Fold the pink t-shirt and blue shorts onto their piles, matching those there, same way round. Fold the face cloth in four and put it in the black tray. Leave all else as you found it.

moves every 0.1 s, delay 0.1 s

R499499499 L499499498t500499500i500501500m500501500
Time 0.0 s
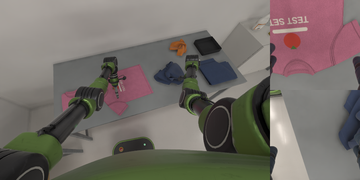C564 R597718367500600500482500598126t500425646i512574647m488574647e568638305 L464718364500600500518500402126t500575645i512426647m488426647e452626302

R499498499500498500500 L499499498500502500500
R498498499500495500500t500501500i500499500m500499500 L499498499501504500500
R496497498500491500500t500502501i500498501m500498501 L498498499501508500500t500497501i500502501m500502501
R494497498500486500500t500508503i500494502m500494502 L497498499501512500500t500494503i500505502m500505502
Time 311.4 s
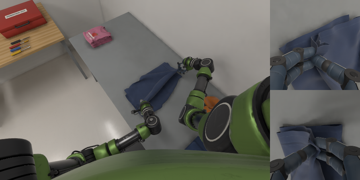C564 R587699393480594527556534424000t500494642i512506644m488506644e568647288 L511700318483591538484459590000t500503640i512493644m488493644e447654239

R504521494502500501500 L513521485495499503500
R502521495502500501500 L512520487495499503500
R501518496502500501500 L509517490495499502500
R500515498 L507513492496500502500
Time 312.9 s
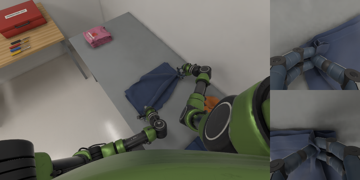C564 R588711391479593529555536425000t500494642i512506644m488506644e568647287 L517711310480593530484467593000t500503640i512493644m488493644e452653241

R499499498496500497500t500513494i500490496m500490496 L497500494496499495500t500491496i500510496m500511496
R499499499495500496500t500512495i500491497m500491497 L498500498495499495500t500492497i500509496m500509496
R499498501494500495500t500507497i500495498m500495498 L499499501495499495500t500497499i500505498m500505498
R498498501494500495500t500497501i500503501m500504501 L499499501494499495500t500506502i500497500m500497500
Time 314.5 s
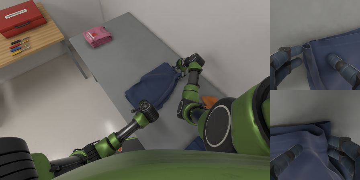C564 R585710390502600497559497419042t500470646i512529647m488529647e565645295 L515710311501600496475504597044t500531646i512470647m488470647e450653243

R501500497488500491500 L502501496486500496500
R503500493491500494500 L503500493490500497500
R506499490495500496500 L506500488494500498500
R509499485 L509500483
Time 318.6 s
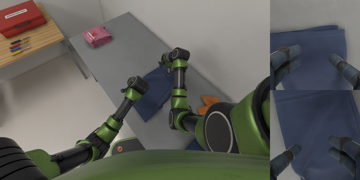C564 R552689385501600500558499419045t500468646i512530647m488530647e554649286 L498689340501600498458502591046t500532646i512469647m488469647e457651256

R461499514 L474499549501493501500
R463498514 L476499545501493501500
R469499511501499500500 L481499537501494500500
R476499508 L485499528501495500500
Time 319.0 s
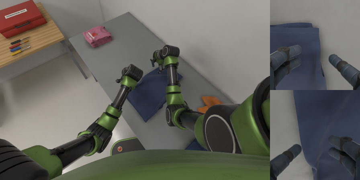C564 R537689391501600500559500420045t500468646i512530647m488530647e550647291 L489689359500600499449501586046t500532646i512469647m488469647e459647269

R486498504 L491499516
L496498507
hold
hold
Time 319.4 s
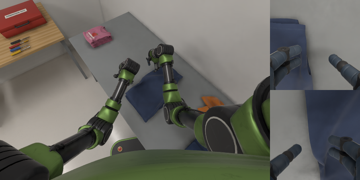C564 R533689392501600501560500420045t500468646i512530647m488530647e549647292 L486689365500600500447500585046t500532646i512469647m488469647e460645272

hold
L499500499
R499500499
hold
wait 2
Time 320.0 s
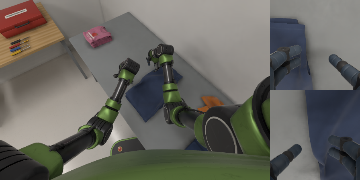C564 R532689392501600501560500420045t500468646i512530647m488530647e549647292 L486689365500600500447500585046t500532646i512469647m488469647e460645272

L500500499
B501503497
B502508491
B503515484
R498498499500500500500 B504521477
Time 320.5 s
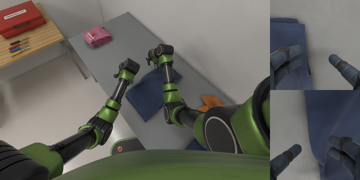C564 R532689392500600501560500420045t500468646i512530647m488530647e548647292 L485689365500600500447500585046t500532646i512469647m488469647e459645272

B506526471
B508532465
B509537458
B511542452
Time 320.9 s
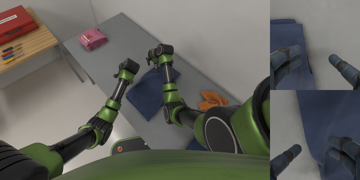C564 R532689393500600501560501420045t500468646i512530647m488530647e549647293 L485689366500600500447500585046t500532646i512469647m488469647e459645273

B512547447
B513552443
R498499499 B515555438
B516559434
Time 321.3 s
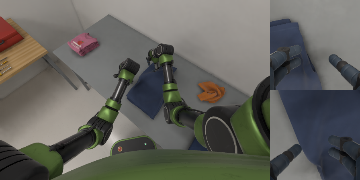C564 R532689393500600501560500420045t500468646i512530647m488530647e549647293 L485689366500600500447500585046t500532646i512469647m488469647e459645272

B517562430
B518565427
L499499499 B519567424
B520570421
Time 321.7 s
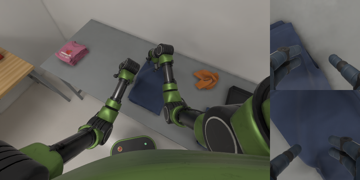C563 R532689393500600501560500420045t500468646i512530647m488530647e549647293 L486689366500600500447500585046t500532646i512469647m488469647e459645273

B520571420
B520572419
B521572419
B521572418
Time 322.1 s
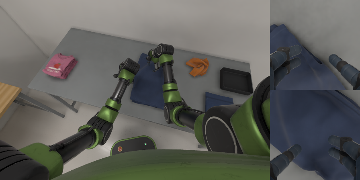C563 R532689393500600501560500420045t500468646i512530647m488530647e547647292 L486689366500600500447500585046t500532646i512469647m488469647e457645274

B521571419
B520570420
B519569422
B518567425
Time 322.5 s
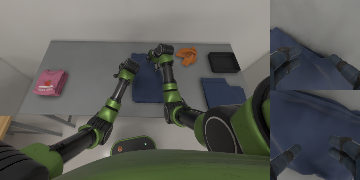C564 R533689393500600501560500420045t500468646i512530647m488530647e550647293 L486689366500600500447500585046t500532646i512469647m488469647e460645273

B518564428
B517561431
B516558434
B514555439
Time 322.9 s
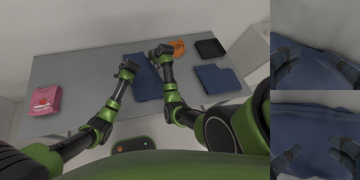C563 R533689393500600501560500420045t500468646i512530647m488530647e550647293 L486689366500600500447500585046t500532646i512469647m488469647e460645273

B513551444
B512546449
B511540454
B509535460
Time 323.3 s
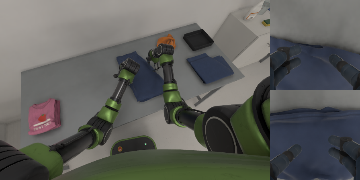C564 R533689393501600501560500420045t500468646i512530647m488530647e549647292 L486689366500600500447500585046t500532646i512469647m488469647e459645273

B507530466
B505525472
B504519479
B503513485
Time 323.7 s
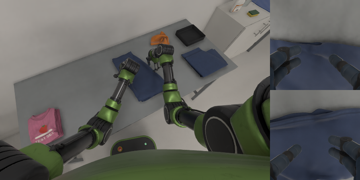C564 R533689392501600501560500420045t500468646i512530647m488530647e550647292 L486689365500600500447500585046t500532646i512469647m488469647e460645272

B502507492
hold
hold
hold
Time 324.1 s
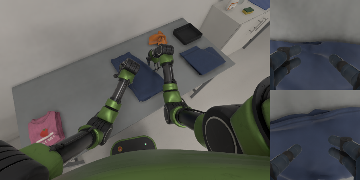C564 R533689392501600501560500420045t500468646i512530647m488530647e550647292 L486689365500600500447500585046t500532646i512469647m488469647e460645272

hold
hold
hold
R499502501 L500502502
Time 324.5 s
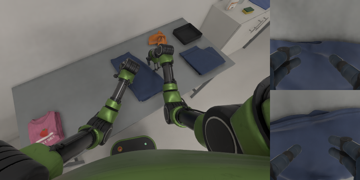C564 R532689392500600501560500420045t500468646i512530647m488530647e549647292 L486689365500600500447500585046t500532646i512469647m488469647e460645272

R498505503 L502505505
R498510506 L503510509
R497514509t500499500i500501500m500501500 L504513512
R497518510 L504518514
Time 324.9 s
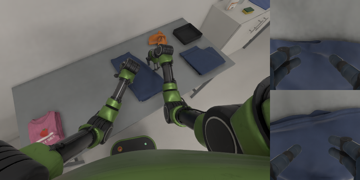C564 R532691394500600501560500420045t500468646i512530647m488530647e549646293 L486691367500600500447500585046t500532646i512469647m488469647e460645274

R496521510500500500500 L504520514
R496522509 L504522513
R496523508 L503523510501501500500
R497524506500500500500 L503524508
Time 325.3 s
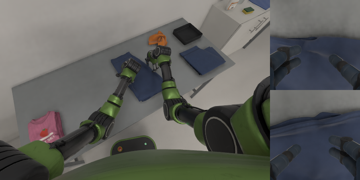C564 R531698397500600500560500420047t500467646i512531647m488531647e549645297 L488698372500600499447500585046t500532646i512469647m488469647e462642278

R498524504 L502524506
R498523503 L502523504
R498521501 L501521503
R498518500 L501518501
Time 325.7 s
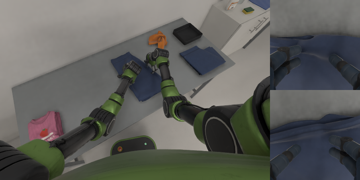C564 R530707400500600500560500420047t500467646i512531647m488531647e548643300 L489707375500600500447500585046t500532646i512469647m488469647e464640282

R499513499 L500514500
R499508499 L500508500
hold
hold
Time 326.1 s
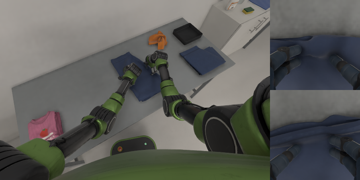C564 R530712400500600500560500420047t500467646i512531647m488531647e548643300 L489712376500600500447500585046t500532646i512469647m488469647e464639283

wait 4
L500498499
hold
hold
hold
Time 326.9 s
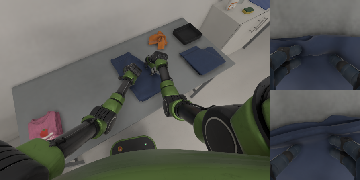C564 R530712400500600500560500420047t500467646i512531647m488531647e548643300 L490712376500600500447500585046t500532646i512469647m488469647e464639283

hold
R500500499 L499501499
R500501499 L499502499
R500502499 L499503499
R499502499 L500503499
R499502499 L500504498
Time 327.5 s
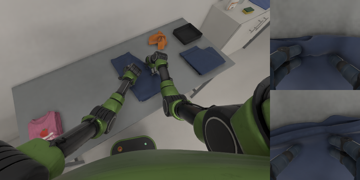C564 R530713400500600500560500420047t500467646i512531647m488531647e548643300 L489713376500600500447500585046t500532646i512469647m488469647e464639283

L499504498
R500501499 L499504498
R500501499 L499503499
R500501499 L499503499
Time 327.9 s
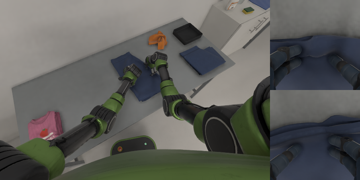C564 R530714400500600500560500420047t500467646i512531647m488531647e548643301 L490714376500600500447500585046t500532646i512469647m488469647e464639283

R499501499t500501500m500499500 Lt500499500m500501500
R499501499t500506499i500496499m500495499 Lt500494498i500504499m500504499
R499502499t500512497i500491498m500491498 Lt500490498i500507499m500507499
Rt500515496i500488498m500488497 Lt500489497i500509498m500509498
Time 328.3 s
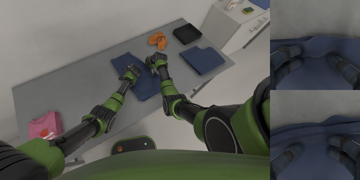C564 R530714400500600500560500420042t500470645i512530646m488529646e548643301 L490715376500600500447500585042t500529645i512470646m488470646e464639284

Rt500510498i500491499 L499502499i500507499m500507499
R499501500t500503500i500496500m500495500 L499503499t500497500
Lt500500501i500502501m500501501
R500502499t500498502 Lt500502501i500501501
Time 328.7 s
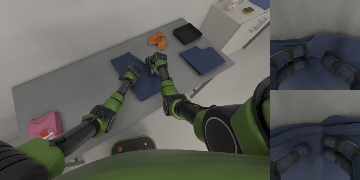C564 R530715400500600500560500420023t500481643i512521645m488520645e548643301 L490715376500600500447500585028t500521643i512477645m488477645e465639284

R500502499i500500501m500501501
Rt500498501 Lt500501501i500500501
Rt500498501 Lt500501501m500499501
R499503499 Lt500501501
Rt500498501
Rt500497501i500501501m500502501 Lt500502501i500499501
R500503499t500494501i500504501m500505501 Lt500503501i500498501m500497501
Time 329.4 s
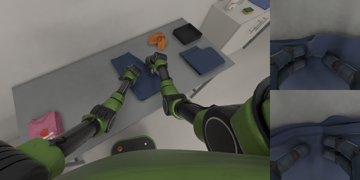C563 R530715401500600500560500420024t500480644i512521646m488520645e548642302 L490715377500600500447500585030t500523645i512477646m488477646e465638285

Rt500493501i500505501m500506501 Lt500504501i500497501
Rt500493501i500505501m500506501 Lt500504500m500496500
R500503498t500494501i500505501m500506501 L499503498t500504500i500496501m500496501
Rt500494501i500505501m500506501 Lt500504500m500496501
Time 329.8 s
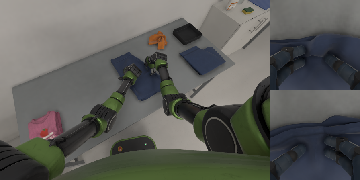C563 R530715401500600500560500420031t500475645i512524646m488523646e548642302 L490715377500600500447500585034t500526645i512475646m488475646e465638285

Ri500506501m500506501 Li500496501m500496501
Rt500498501i500502501m500503501 Lt500501500i500498500m500498500
Rt500505499i500497500m500497500 Lt500494499i500503500m500503500
Rt500511497i500492498m500492499 L499502498t500487496i500508498m500508498
Rt500515495i500489497m500489497 L499502498t500482494i500513497m500513497
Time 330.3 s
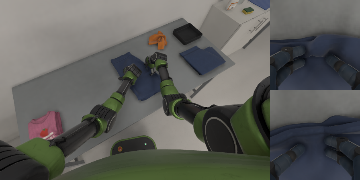C564 R530715401500600500560500420032t500475645i512524646m488524646e548642302 L490715376500600500447500585032t500525645i512476646m488476646e465638284

R500502498t500515495i500488497m500488497 L499503498t500482494i500515496m500514496
Rt500511497i500490498m500490498 Li500512497m500512497
R499501499t500504500i500495499m500496500 Lt500496500i500506499m500506499
R499502499t500499502i500498501m500499501 L499502498t500502503i500501502m500500502
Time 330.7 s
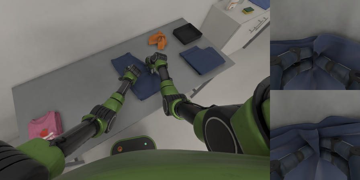C564 R530715400500600500560500420005t500490640i512513643m488512643e548642301 L489715376500600500447500585002t500508639i512489643m488490642e465639284

Rt500496503i500500502m500501502 Lt500504503i500499502m500497502
Rt500496503i500501502m500502502 Lt500504503i500498502m500497502
Rt500496502 L499503499m500497502
Rt500497502 Lt500503502i500497502m500496502
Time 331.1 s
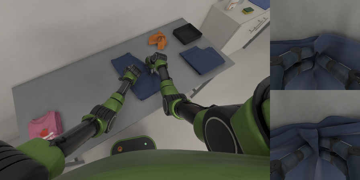C563 R530715401500600500560500420008t500487643i512513645m488513645e548642302 L490715376500600501447499585006t500512643i512490644m488490644e465639284

Ri500501501
R500504498t500496501i500502501m500503501 Lt500504501i500495502m500495502
Rt500494502i500505502m500505502 Lt500506501i500493502m500493502
R500503498t500492502i500506502m500507502 Lt500508502i500491502m500491502
Ri500507502 Lt500507502
Rt500493502i500507502m500507502 Lt500507502i500491503m500491503
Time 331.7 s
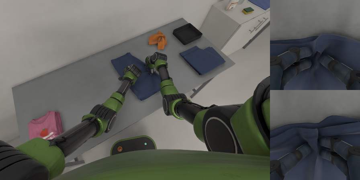C563 R530715401500600501560500420014t500484644i512515646m488515645e548642302 L490715377500600501447499585013t500516644i512487644m488486644e465638285

Rt500497501i500502501m500503501 Lt500504502i500494503m500494503
Ri500502501 L500503497t500498500i500499501m500499501
Rt500502499i500498500m500499500 L500503497t500493498i500503500m500503500
Rt500506498i500496499m500496499 Lt500490496i500506499m500506499
R500503498t500510496i500493497m500493498 Lt500490496i500506498m500506498
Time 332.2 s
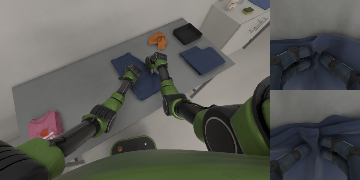C563 R530715401500600501560500420016t500482644i512515646m488516645e548642302 L490715377500600501447499585013t500516644i512486645m488486645e465638284

Rt500516493i500487495m500488496 Lt500489495i500508497m500509497
Rt500519491i500484494m500485494 L499502499t500489495i500509497m500509497
Rt500517492i500485494m500486494 Lt500485493i500513496m500512496
R499502499t500516492i500485494m500486494
